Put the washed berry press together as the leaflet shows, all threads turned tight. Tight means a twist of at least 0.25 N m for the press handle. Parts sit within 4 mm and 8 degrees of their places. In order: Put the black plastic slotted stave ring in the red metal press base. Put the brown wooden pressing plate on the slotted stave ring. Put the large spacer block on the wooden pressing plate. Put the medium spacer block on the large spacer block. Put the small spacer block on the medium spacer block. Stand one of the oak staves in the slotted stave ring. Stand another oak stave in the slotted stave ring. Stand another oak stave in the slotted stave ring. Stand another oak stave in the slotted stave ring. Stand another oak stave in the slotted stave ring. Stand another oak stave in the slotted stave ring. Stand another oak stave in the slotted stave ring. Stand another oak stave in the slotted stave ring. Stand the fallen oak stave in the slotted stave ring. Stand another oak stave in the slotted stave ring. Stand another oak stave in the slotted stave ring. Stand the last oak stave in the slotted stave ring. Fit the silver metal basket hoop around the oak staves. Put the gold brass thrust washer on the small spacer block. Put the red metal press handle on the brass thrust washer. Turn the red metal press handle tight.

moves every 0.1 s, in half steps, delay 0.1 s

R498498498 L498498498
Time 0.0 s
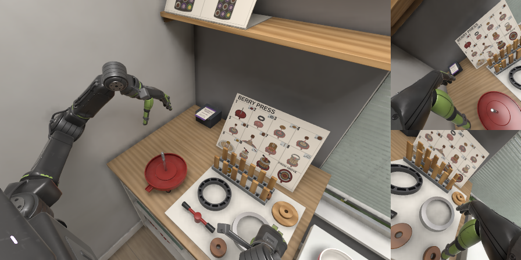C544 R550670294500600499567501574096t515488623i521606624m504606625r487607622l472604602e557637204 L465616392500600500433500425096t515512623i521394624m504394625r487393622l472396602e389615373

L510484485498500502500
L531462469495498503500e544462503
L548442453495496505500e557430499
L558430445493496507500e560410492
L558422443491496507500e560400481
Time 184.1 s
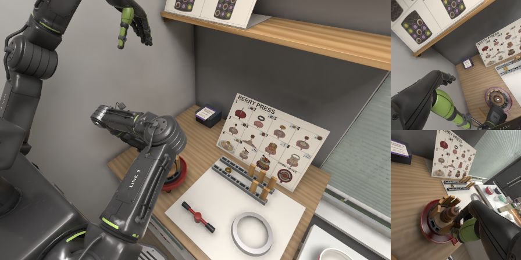C544 R451655378500600499600500492000t515537624i516557626m507545563r490543556l478542551e483592336 L457555403490597479450477416096t515512623i521394624m504394625r487393622l472396602e397553371

hold
hold
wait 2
R503498496
hold
hold
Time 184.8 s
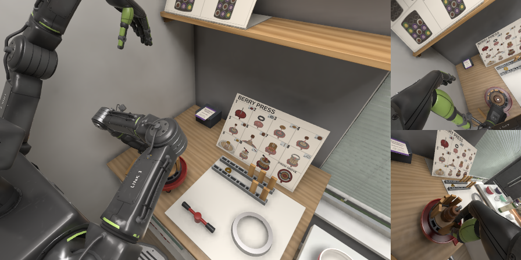C544 R451657378500600499600500492000t515537624i516557626m507545563r490543556l478542551e484593336 L457555403490597479450477416096t515512623i521394624m504394625r487393622l472396602e397553371

hold
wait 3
R502500500500502498500
R501502504501504496500
R501502504501506494500
R501502504501506494500e491516507
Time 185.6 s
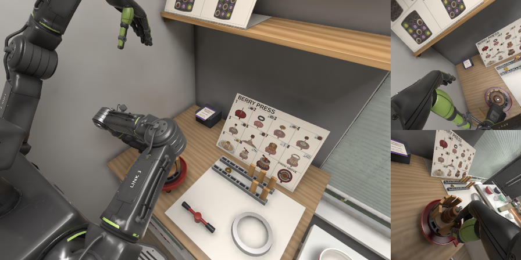C544 R451658379502600499600498490000t515537624i516557626m507545563r490543556l478542551e483594336 L457555403490597479450477416096t515512623i521394624m504394625r487393622l472396602e397553371

R502504502e499526506
R502504498e506526503
R503504496e504512501
R501506496e502508500
R498506498e498504502
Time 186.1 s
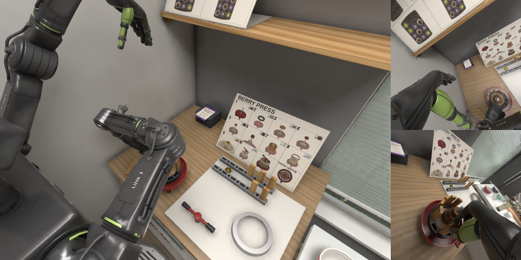C544 R452659379504600499599496488000t515537624i516557626m507545563r490543556l478542551e482598337 L457555403490597479450477417096t515512623i521394624m504394625r487393622l472396602e397553371

R498506498
R500508498
R501512496
R501514496
R501514496
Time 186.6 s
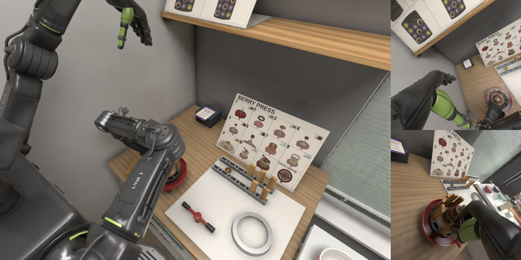C544 R452662379504600499599496488000t515537624i516557626m507545563r490543556l478542551e482600338 L457555403490597479450477416096t515512623i521394624m504394625r487393622l472396602e397553371

R500512498
R498508498e502520502
hold
hold
hold
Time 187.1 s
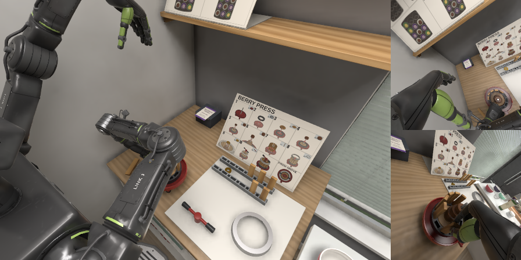C544 R451665379504600499599496488000t515537624i516557626m507545563r490543556l478542551e482603338 L457555403490597479450477416096t515512623i521394624m504394625r487393622l472396602e397553371

hold
R501496496
R500494498t502508498i502491497
Rt500503499i500497499
Rt500499500i500501500
R501498496t500497500i499503500
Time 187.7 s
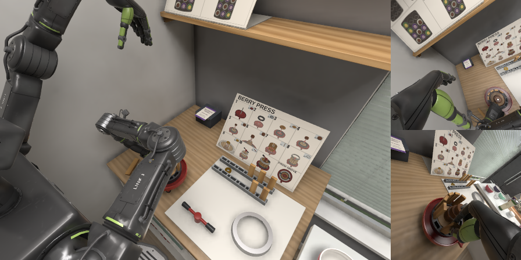C544 R452665379504600499599496488000t516536625i517557626m507545563r490543556l478542551e482603338 L457555403490597479450477416096t515512623i521394624m504394625r487393622l472396602e397553371

Rt500495500i499505500
Rt500493499i499508499m500500502r500498504l501498504
Rt500495500i500505500m500499507r500499504l500499503
Rt500498500i500503500m500499505r500498507l501498506
R500492498t500497500i500503500m500498505r500500504l500499503
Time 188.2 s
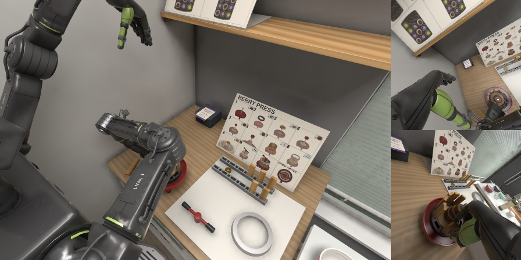C544 R452665379504600499599496488011t515529624i515565625m507544566r490542559l478541553e482603338 L457555403490597479450477416096t515512623i521394624m504394625r487393622l472396602e397553371

R502462498500498500500m500499504r500501503l500500503
R509430497500494502500r500500502l500500502e510448487
R537424494499482504500m499500502e541438470
R572434493501470504500m499501502e570442453
R598452494501466504500r500499501l501500501e581438436
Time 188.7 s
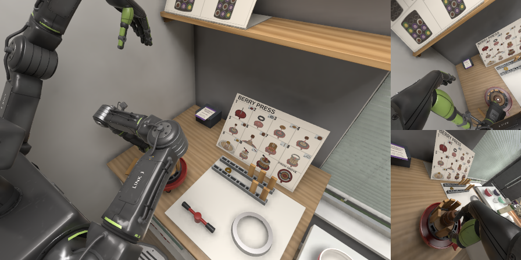C544 R455653379503600499600497495014t515526624i515568625m507543572r490541564l478540558e486594335 L456555403490597479450477417096t515512623i521394624m504394625r487393622l472396602e397553371

R608472493499468504500e575434427
R612486494499470504500r500500501e573458425
R610492494500472502500r500500501e577488425
R611498492500474502500e575508427
R610502494500474502500
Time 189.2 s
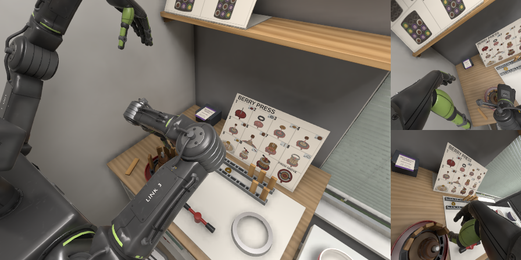C544 R483647378499600499597501524015t515526624i515568625m506543574r490540566l479540559e508582316 L457556402490597479450477416096t515512623i521394624m504394625r487393622l472396602e397553371

R610506494500474500500
R611508492500476500500
R611510492500478500500
R611514492500478500500
R609514491500478500500
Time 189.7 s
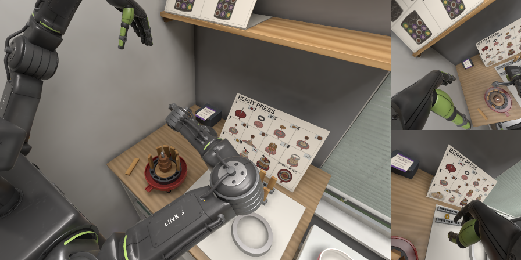C544 R514649377498600498589503545015t515526624i515568625m506543574r490540566l479540559e524588296 L457555402490597479450477416096t515512623i521394624m504394625r487393622l472396602e397553371

R607516493502478500500
R605518493502478498500
R605520491502478498500e516526466
R597520491502480498500e510520473
R586522492502480498500
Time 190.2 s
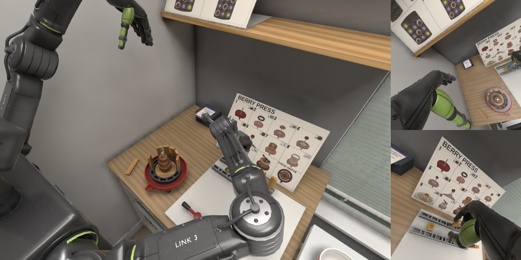C544 R544654375498600498578503563015t515526624i515568625m506543574r490540566l479540559e530596283 L457555402490597479450477416096t515512623i521394624m504394625r487393622l472396602e397553371

R574526494502482498500
R560528494503484496500
R533534495503488496500
R511536498502494498500
R500524500
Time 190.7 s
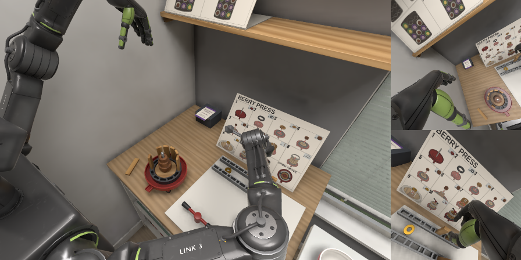C544 R562662373499600500567501574015t515526624i515568625m506543574r490540566l479540559e532602280 L457555402489597479450477416096t515512623i521394624m504394625r487393622l472396602e397553371

hold
hold
R494496499500498500500
hold
hold
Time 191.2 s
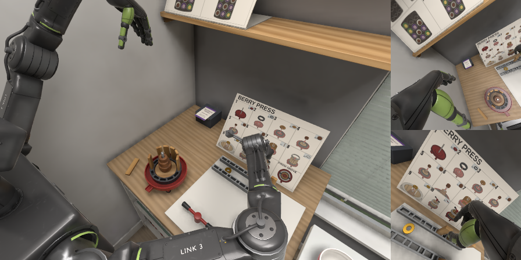C544 R563666373500600500566500575015t515526624i515568625m506543574r490540566l479540559e532604280 L457555402490597479450477416096t515512623i521394624m504394625r487393622l472396602e397553371

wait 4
R494496501
hold
hold
hold
R496512501500502498500
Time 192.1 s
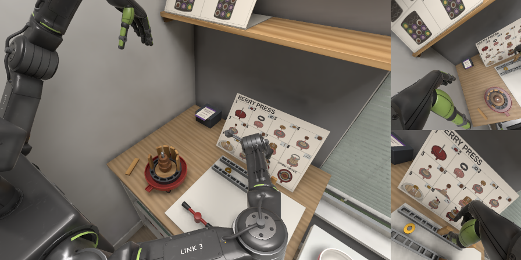C544 R562666373499600500566500575015t515526624i515568625m506543574r490540566l479540559e532604280 L457555402489597479450477416096t515512623i521394624m504394625r487393622l472396602e397553371

R496528501
R496534499
R498530500
R498526500e498508510
R496520497
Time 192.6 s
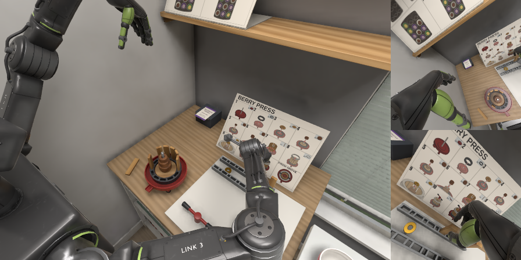C544 R562672373500600500566500575015t515526624i515568625m506543574r490540566l479540559e532607281 L457555402490597479450477416096t515512623i521394624m504394625r487393622l472396602e397553371

R496508499
hold
R496498499
Rt500504500i500495500
hold
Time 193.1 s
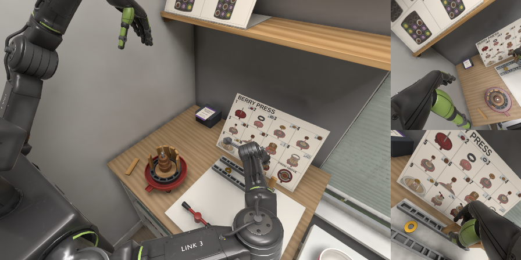C544 R562676373500600500566500575015t515526624i515568625m506543574r490540566l479540559e532608281 L457555402490597479450477416096t515512623i521394624m504394625r487393622l472396602e397553371

Rt500504500i500495500
Rt500504500i500495500
Ri500495500
Rt500504500i500495500
Rt500504500i501494500
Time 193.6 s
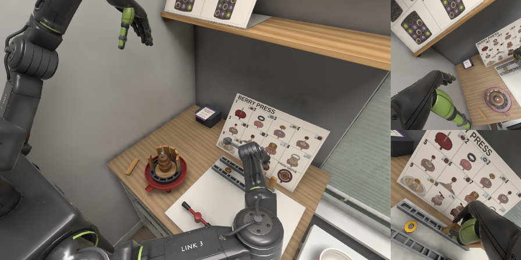C544 R562676373500600500566500575004t515533624i516560626m506543574r490540566l479540559e532608281 L457555402489597479450477416096t515512623i521394624m504394625r487393622l472396602e397553371

Rt500504500i501494500
Rt499500500i500497500
Rt500504499i500495498r500500499
Rt501509497i501491496m500500497r500500497l500500498
Rt502512496i502490496
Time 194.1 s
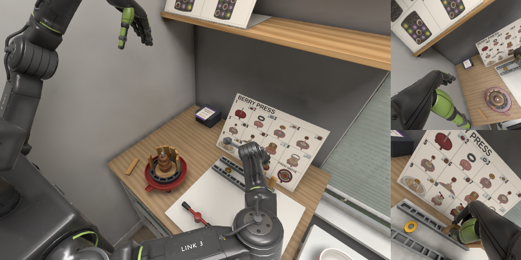C544 R562676373500600500566500575001t515534625i516555626m506544574r490540565l479540559e532608281 L457555402489597479450477416096t515512623i521394624m504394625r487393622l472396602e397553371

Rm500500497r500500497l501500497
Rt501512496i502489496m500500497r500500497
Rm500500497r500500497l501500498
Rm500500497r500500497l500500498
hold
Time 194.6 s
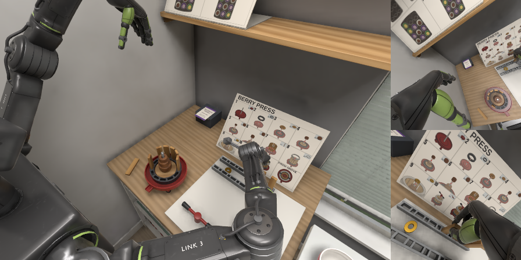C544 R562676373500600500566500575000t515535624i516555625m506544569r490540561l479540555e532608281 L457555402489597479450477416096t515512623i521394624m504394625r487393622l472396602e397553371

R498490500m500500497r500501497l500500498
R494462499500502500500
R486434498498504498500m500500497l500501498
R452430498496504497500
R417442499495506495500t502511497m500501498r499501499e495462507
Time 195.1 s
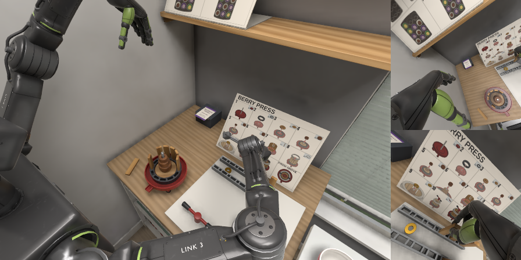C544 R560667373501600500568500574000t515535624i516555625m506544565r490541557l479540552e532605280 L457555402489597479450477416096t515512623i521394624m504394625r487393622l472396602e397553371

R399450500493508495500e492462515
R393454499495508495500r500501499l500501499e489462518
R393456499496508497500
R395456497496508499500
R395454497496508499500t502512496r499501499
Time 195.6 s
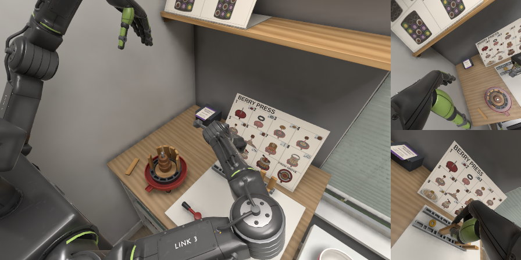C544 R534654373505600496573500569000t515535624i516555625m506545563r490542556l478542551e530595282 L457555402489597479450477417096t515512623i521394624m504394625r487393622l472396602e398553371

R395454497496508499500
R395454499498508500500e472460546
R393454499498510500500
R395454497498510500500
R395456497500508502500
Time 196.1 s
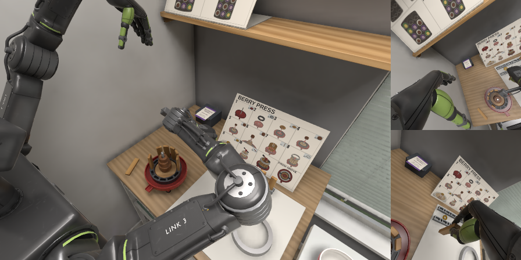C544 R509643372505600494578500563000t515536624i516555625m506545563r489543556l478542551e524585292 L457555402489597479450477416096t515512623i521394624m504394625r487393622l472396602e397553371

R395456497500508502500
R397456497500510502500e449460552
R395460497502510502500e443460552
R393464497502510502500
R393472497502512502500
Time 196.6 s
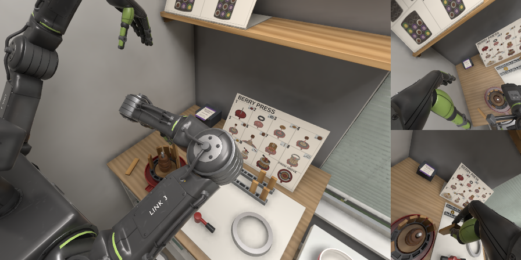C544 R482632372504600495583500556000t515536624i516555625m506545563r489543556l478542551e512575306 L457555402490597479450477416096t515512623i521394624m504394625r487393622l472396602e397553371

R395484497504514503500
R404516494506514503500
R420548495506512503500
R452572496504510503500e465526543
R480582497e485532530
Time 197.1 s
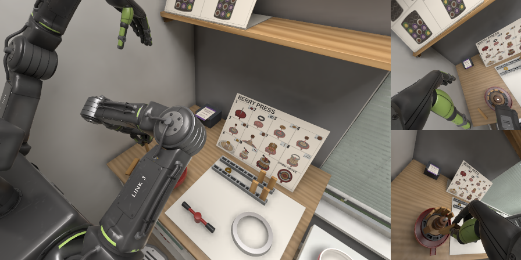C544 R454636372501600498589500545000t515536624i516555625m506545563r489543556l478542551e495573321 L456555403490597479450477416096t515512623i521394624m504394625r487393622l472396602e397553371

R494578497
R501568496
R501556496
R498546498
R498526498
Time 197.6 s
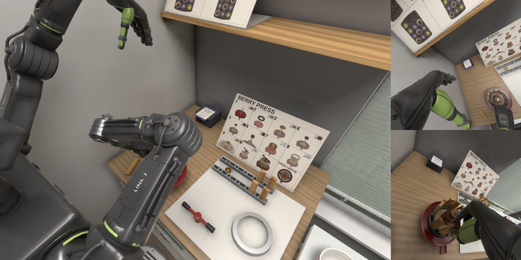C544 R453655372501600499590500543000t515536624i516555625m506545563r489543556l478542551e493582327 L457556403490597479450477416096t515512623i521394624m504394625r487393622l472396602e397553371

hold
hold
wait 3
R503498496
hold
R503498496
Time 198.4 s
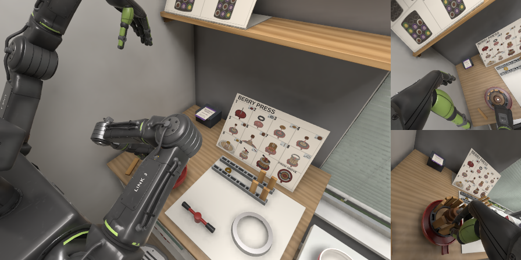C544 R453657372501600499590500544000t515536624i516555625m506545563r489543556l478542551e493584328 L457555403490597479450477416096t515512623i521394624m504394625r487393622l472396602e397553371

hold
hold
hold
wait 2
R500506502500508500500
R499512504500514498500e494522513
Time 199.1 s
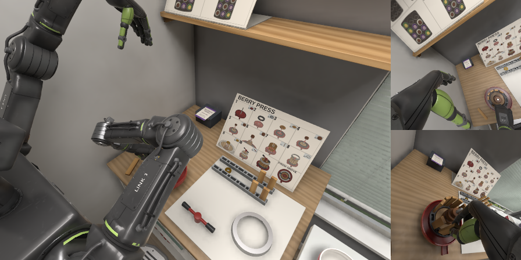C544 R453657372501600499590500543000t515536624i516555625m506545563r489543556l478542551e493584328 L457555403490597479450477416096t515512623i521394624m504394625r487393622l472396602e397553371

R498512502500510498500e498528512
R498508500e505524507
R500504498e506516503
R501504496
R499506496
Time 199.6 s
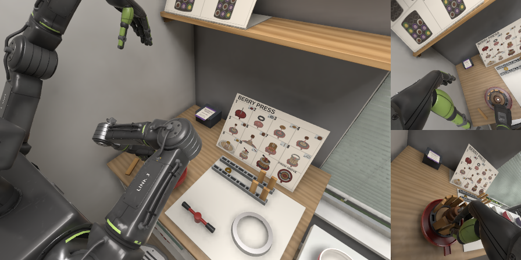C544 R453660372502600499593499537000t515536624i516555625m506545563r489543556l478542551e493589330 L457555403490597479450477416096t515512623i521394624m504394625r487393622l472396602e397553371

R498508498
R500510498
R500512498e506522503
R500514498e510532504
R500514498e508530503
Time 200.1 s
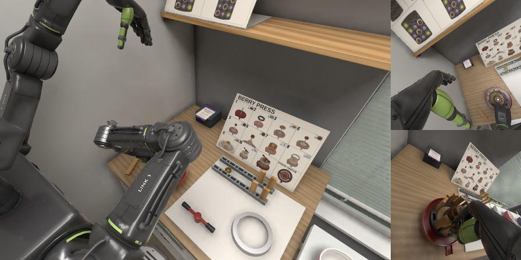C544 R453663372502600499593499538000t515536624i516555625m506545563r489543556l478542551e493592331 L457556403490597479450477417096t515512623i521394624m504394625r487393622l472396602e397553371

R499510496t503512496
R499506496
R498502498
hold
hold
